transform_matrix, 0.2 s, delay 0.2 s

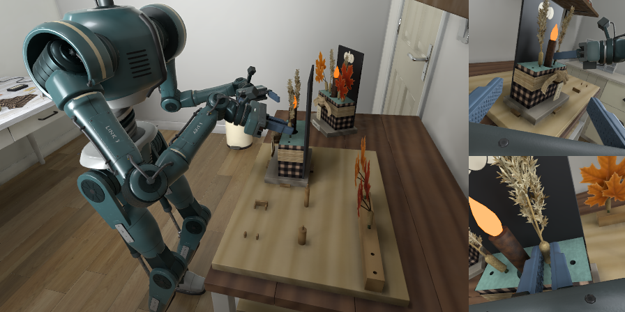R 508 13 176, 92 19 -34, 15 -98 -13, 10. L 387 243 164, 58 -82 1, -82 -58 -1, 110. Base. Camera 594 -761 545, -27 82 -50, 96 27 -7
right matrix: 0.363 0.150 0.920 0.508 -0.071 -0.980 0.188 0.013 0.929 -0.133 -0.345 0.176; gripper: 0.010
left matrix: -0.013 -0.815 0.579 0.387 0.001 -0.579 -0.815 0.243 1.000 -0.010 0.008 0.164; gripper: 0.110
base: 0.000 0.000 0.000

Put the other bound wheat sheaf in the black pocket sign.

right matrix: 0.391 0.147 0.909 0.509 -0.062 -0.981 0.185 0.014 0.918 -0.129 -0.374 0.161; gripper: 0.008
left matrix: -0.012 -0.815 0.579 0.389 0.001 -0.579 -0.815 0.244 1.000 -0.009 0.008 0.164
